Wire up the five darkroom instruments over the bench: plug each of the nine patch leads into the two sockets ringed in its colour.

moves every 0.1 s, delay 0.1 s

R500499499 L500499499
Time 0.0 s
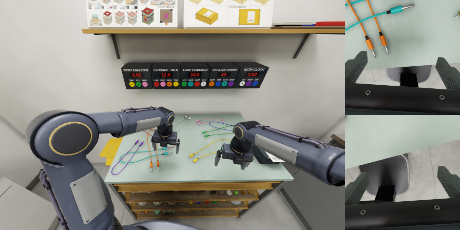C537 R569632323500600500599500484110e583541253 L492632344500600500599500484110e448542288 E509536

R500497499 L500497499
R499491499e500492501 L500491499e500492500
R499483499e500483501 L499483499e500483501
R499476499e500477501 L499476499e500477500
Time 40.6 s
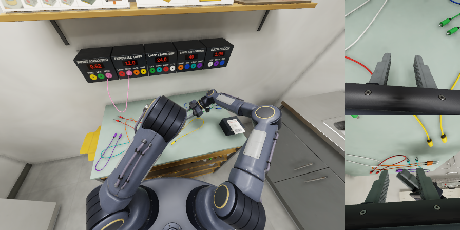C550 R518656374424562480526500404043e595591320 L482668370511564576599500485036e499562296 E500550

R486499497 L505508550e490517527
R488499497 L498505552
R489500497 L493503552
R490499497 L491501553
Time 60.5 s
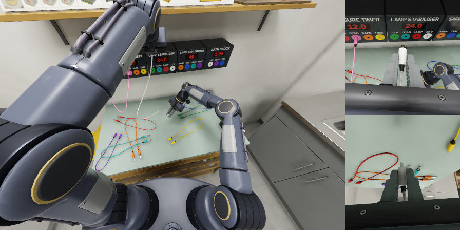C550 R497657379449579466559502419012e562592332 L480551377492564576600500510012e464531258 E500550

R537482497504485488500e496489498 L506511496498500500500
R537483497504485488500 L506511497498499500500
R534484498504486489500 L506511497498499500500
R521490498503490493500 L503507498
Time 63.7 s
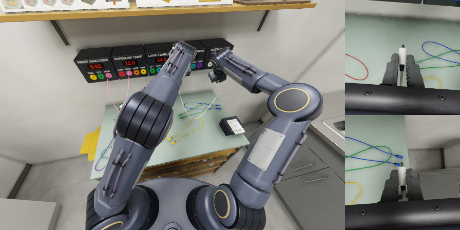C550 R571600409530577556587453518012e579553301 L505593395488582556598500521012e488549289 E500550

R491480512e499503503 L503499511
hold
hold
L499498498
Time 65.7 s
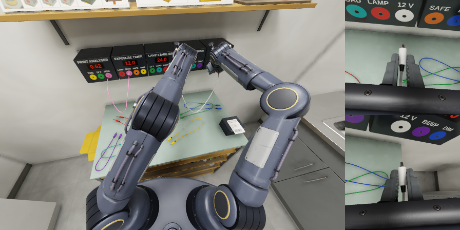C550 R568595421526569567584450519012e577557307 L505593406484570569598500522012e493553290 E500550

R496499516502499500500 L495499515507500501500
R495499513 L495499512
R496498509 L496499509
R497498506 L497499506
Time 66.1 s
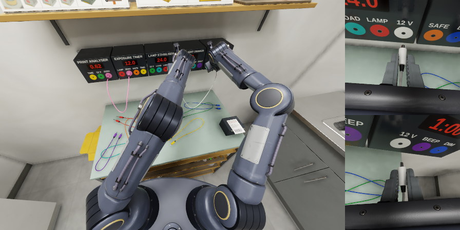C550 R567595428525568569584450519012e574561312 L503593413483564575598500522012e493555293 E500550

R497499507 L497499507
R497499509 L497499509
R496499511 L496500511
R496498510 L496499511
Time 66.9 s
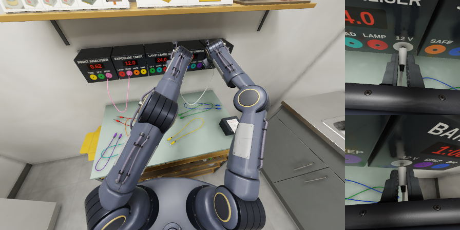C550 R565595436525569568584450519012e566570322 L501593421483566574598500522012e490561303 E500550

R496499511
L497500513503501500500
hold
hold
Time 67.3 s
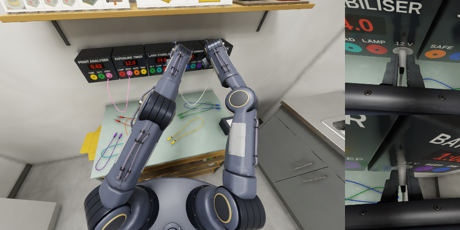C550 R565595438526569568584450519012e563572325 L501593423483566573597501522012e490562306 E500550

R498499502 L499500504
R499499498 L500499499
R499499496 L500499498
L500499498
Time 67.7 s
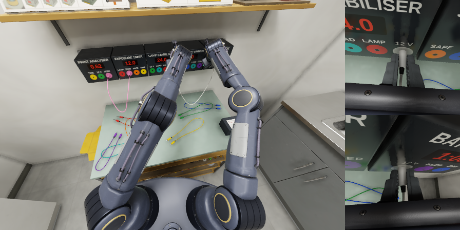C550 R565595437525568569584450519012e566569321 L501593421483565574598500522012e491560302 E500550

L499499498
hold
hold
hold
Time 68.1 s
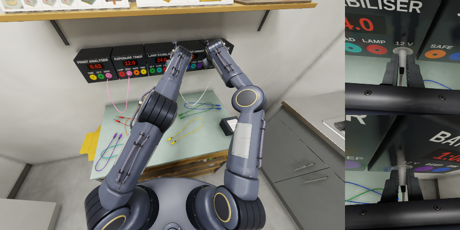C550 R565595436525568569584450519012e567568320 L501593421483564575598500522012e491560300 E500550

hold
R499499497500500500518 L500499498500500500518
hold
hold
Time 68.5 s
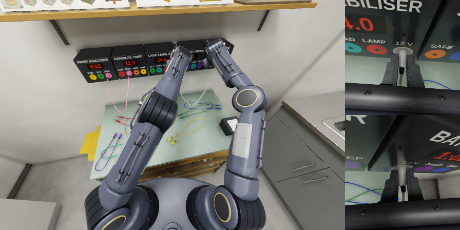C550 R565595436525568569584450518012e567568319 L501593420483564575598500522017e491560300 E500550

hold
hold
hold
R499499497 L498499497
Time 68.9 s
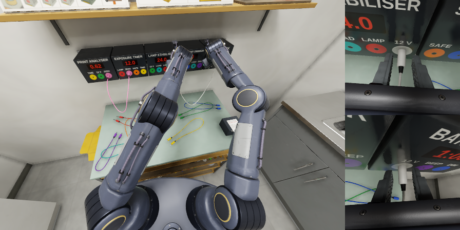C550 R565595436525568569584450519030e567568320 L502593420483564575598500522030e491560300 E500550

R502495485 L501496486
R505491471500500500500 L504492472
R508488456499501500500e528471466 L505488456e509478460
R509490448498502501503 L502490448500499500500
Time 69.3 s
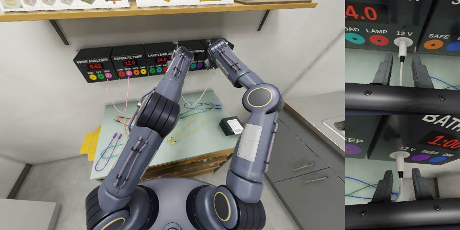C550 R567592426525568569585450518030e575559310 L503591411483564575598500521030e493553290 E500550

R509496447496506501500 L491496446500496500500
R507505449493510501504 L478505449499494500500
R504512454491513502500 L467512454499493500500
R504515457490514502500 L462515457499492500503
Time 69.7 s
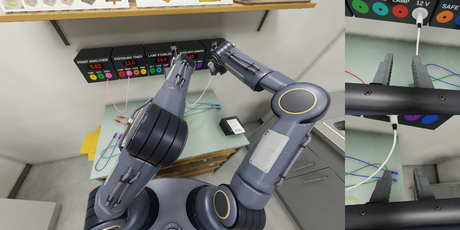C550 R571593406532574559587453511034e580550297 L496592390479564573596500528030e493544270 E500550

R504516461490515503500 L461517460499491500500
R504517462490515503505 L458518461499491500500
R502518464490515504500 L457519464499491500500
R500519466490515504500 L457521466499491499500
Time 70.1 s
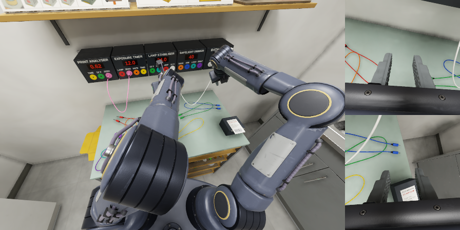C550 R573601390539582541590457499039e579547294 L479599374470565570592500539033e492541257 E500550

R498519468490516504500 L458523467499491499500
R495520468489516505503e500504505 L459525468498491500500
R492518470490516506500e501505507 L461526470499491500500
R491518472490516506500 L462527472499491500500
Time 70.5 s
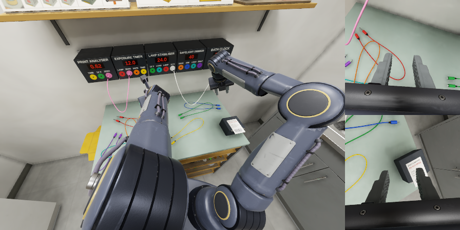C550 R572609377540590519591463484042e579547295 L463610361462567564586500551033e492541251 E500550

R488517474490515506500 L464529473499491500500
R485518475490515507500 L465531474499491500500
R482518477490516507500 L467532477499491499500
R480517478490516508500 L469532479499492499500
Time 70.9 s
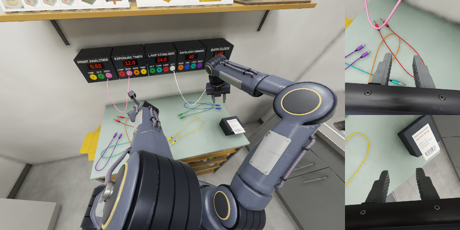C550 R566617367533594498589468468042e578549298 L449623351455567558579500561033e496544253 E500550

R478517480491515508500 L469535480499492499500
R477516480491515509500 L470536480499492500500
R474516482491515509500 L472537482499492500500
R473516483492515509500 L473537483500492499500
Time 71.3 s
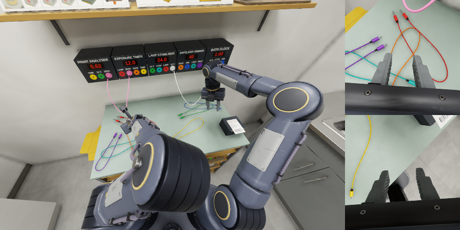C550 R557624359519596479584473453042e578552302 L437638344449568552572501570033e502548263 E500550

R472516484493515510500 L473537486500492499500
R471515485493515511500 L474535489499492499500
R470515485493515511500 L475535493499492499500
R469515485493515511500 L476533497499492499500
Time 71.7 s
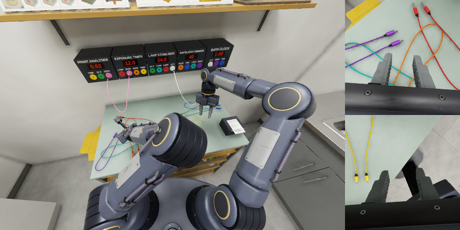C550 R545631353499594467576479438042e578555304 L426653339444569545563500578033e504557281 E500550

R469515486494515512500e508508505 L476530503500492499500
R468515487494514512500e510509505 L477528508500491499500
R468514488495514513500 L478525515500491499500
R467514488495514513500 L479522521499491499500
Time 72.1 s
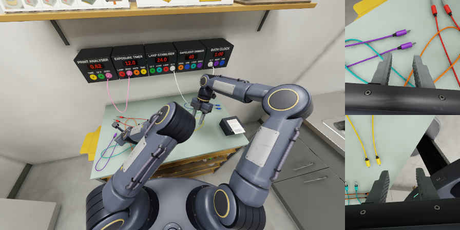C550 R532638348476589461564485425042e582558306 L416665342439570538553500585033e501567299 E500550

R467513489496514513500 L480518528499491499500
R466513490496514513500 L481514536499491499500
R467512492497514513500 L484510544500491499500
R469511493498513512500 L486506549500491499500
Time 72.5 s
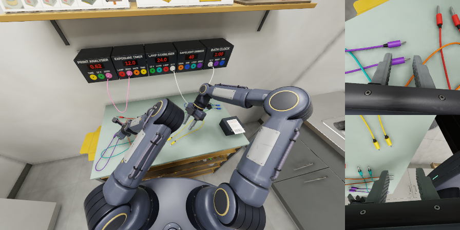C550 R518643344452580464550491414042e585561307 L409672357436571528541501591033e495576311 E500550

R470510494499512512500 L488503551500491499500
R470510495499511512500 L488501553500491499500
R470509495500510512500 L488500553500492499500
R470509495500510512500e511517507 L488500553500492499500
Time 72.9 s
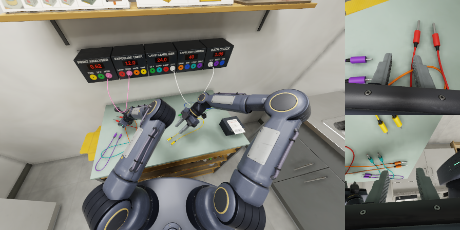C550 R506648342435570471537496407042e588565309 L403673379434572519528501596033e487586321 E500550

R474508495500510510500e511517507 L490500547501493499500
R480506496500508508500 L493500537501495500500
R488503497 L496499522501497500500
R495501498500502502500
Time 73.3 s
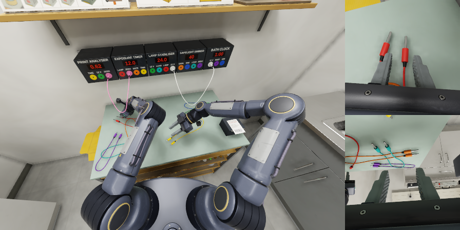C550 R497651340424562479527500404042e591570311 L400674395433573513520501598033e478595328 E500550

L500499500
L500499499
hold
hold
L500499500
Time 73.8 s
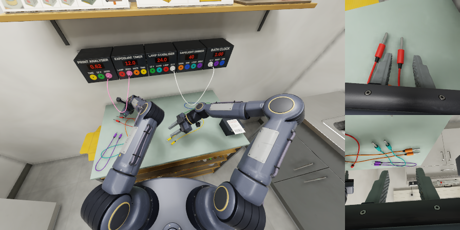C550 R497651341424561479526500403042e591570311 L400674395433573514520500598033e478595328 E500550

R501500499
L500499500
hold
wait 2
L496507498
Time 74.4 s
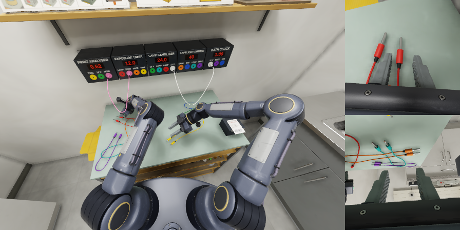C550 R497651341424561479526500403042e592570311 L400674395433573514520500598033e478596328 E500550

L492515498
L490519498
L491517499500500499500
L494513499
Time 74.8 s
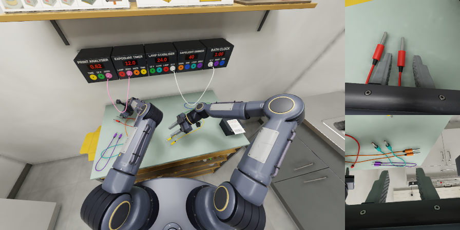C550 R497651341424561479526500403042e592570311 L397681395433573514520500598033e475600330 E500550

L496509500500500500500
R500499499 L499505499
hold
L500499499
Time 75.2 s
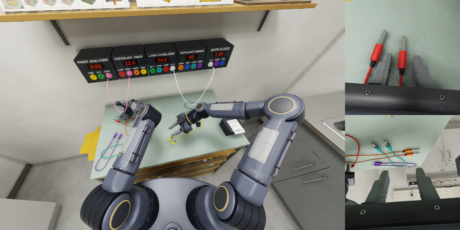C550 R497651341424561479526500403042e592570311 L396683395433573513520500598033e474602331 E500550

L500499499500500500467
hold
hold
hold
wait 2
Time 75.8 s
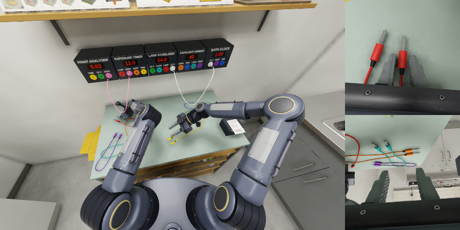C550 R497651341424561479526500403042e592570311 L396683395433573513520500598013e474602331 E500550

L500497498
L501489492
L504481483500502500500
L508480468500504501500
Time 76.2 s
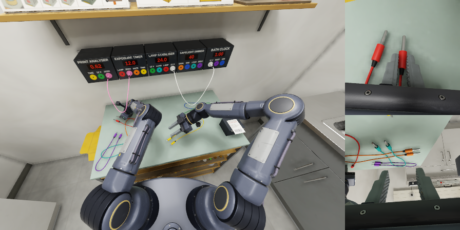C550 R497651341424561479526500403042e592570311 L396681393433573514520500598012e477598329 E500550

L511486454500505501500
L512491447501505502500
L512492446501505502500
L512492447500505502500
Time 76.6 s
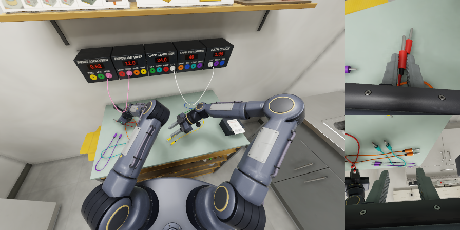C550 R497651341424561479526500403042e591570311 L401675375433571520528500596012e489586320 E500550

L514490447500506501500
L517484451500507502500
L520476455500508502500
L522467466501509503500
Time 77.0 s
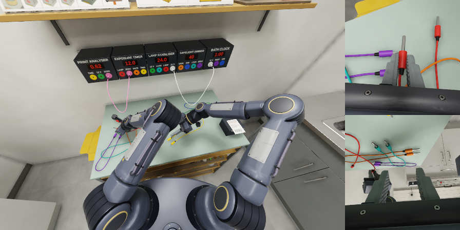C550 R497651341424561479526500403042e591570311 L408670355433570527537500593012e498575308 E500550

L525460476501511503500
L526454488501511503500
L525451498501511503500
L524450506502510503500
